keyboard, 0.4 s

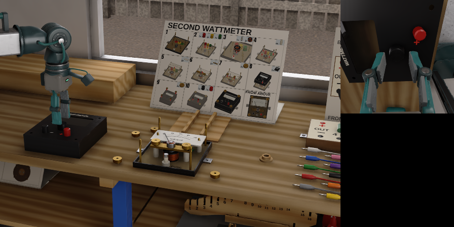R -305 613 1481, 0 100 0, -30 0 -95, 38. Base. Camera 702, 0 38 93, 100 -1 0

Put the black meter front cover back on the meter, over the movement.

> f11
